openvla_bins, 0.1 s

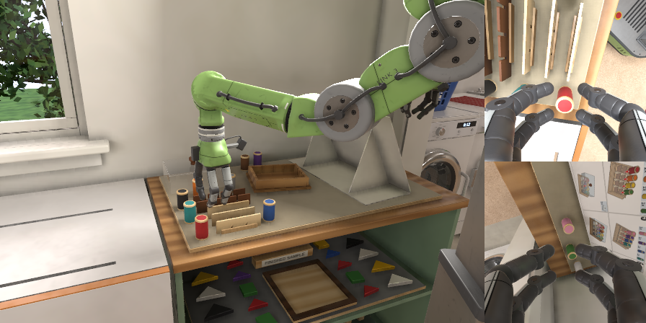R 565 -165 1142, -17 81 57, -98 -9 -17, 23, tips 18 -20 147, 18 20 147, -18 20 147, -18 -20 147. L -71 86 836, -1 93 36, 49 32 -81, 28, tips 18 22 147, 18 -22 146, -18 -22 146, -18 22 146. Base. Camera 494, 1 -94 -35

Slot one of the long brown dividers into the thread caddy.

128 128 129 128 128 128 47 128 128 128 128 128 128 128 128 128 128 128 128 128 128 129 128 128 128 57 128 128 128 128 128 128 128 128 128 128 128 128 142 138 120
